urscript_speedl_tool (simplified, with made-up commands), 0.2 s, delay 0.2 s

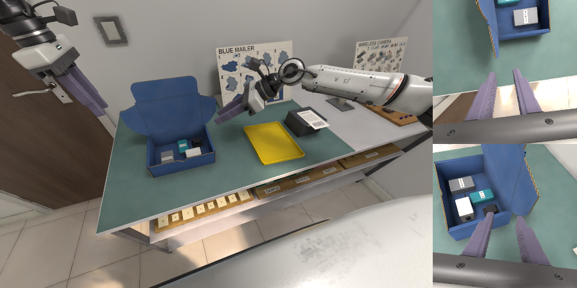R 13 336 432, -73 67 13, 19 2 98, 40. L -342 249 361, 14 99 3, 30 -1 -95, 30. Base. Head -17 49. Camera 1324, 0 75 66, 100 0 0

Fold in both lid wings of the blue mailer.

right: speedl(in_tool([0.008, 0.087, -0.012, 0.30, 0.61, -0.25]), a=5)
right: rq_move(176)
left: speedl(in_tool([0.022, -0.006, 0.003, 0.00, 0.00, 0.00]), a=5)
left: rq_move(187)
set_base([0.000, 0.000, 0.00])
set_head([0.00, 0.00])
